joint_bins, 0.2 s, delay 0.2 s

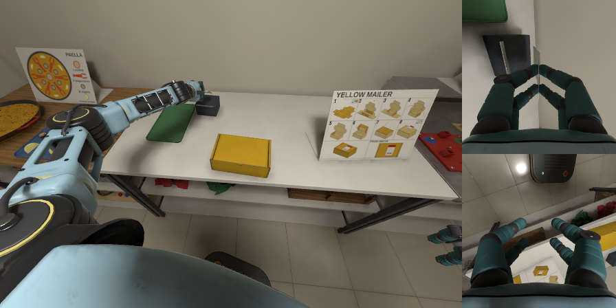R joints 110 107 -91 130 110 -101 -62, 298 -359 241, 0 24 -97, 0 97 24, 36, tips 19 -26 131, 19 26 131, -19 26 131, -19 -26 131. L joints 75 54 -85 70 31 -32 -118, 738 421 183, 87 18 -45, 44 9 89, 0, tips 19 5 129, 19 -5 130, -19 -5 130, -19 5 130. Torso joints 691. Base. Head 20 52. Camera 123 26 585, 58 22 -78, 35 -94 0

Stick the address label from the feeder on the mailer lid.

128 128 128 128 128 128 128 84 128 128 128 128 128 128 128 128 128 128 128 128 128 128 128 128 128 128 128 0 128 128 128 128 128 128 128 128 128 128 128 128 128 128 128 128 128 128
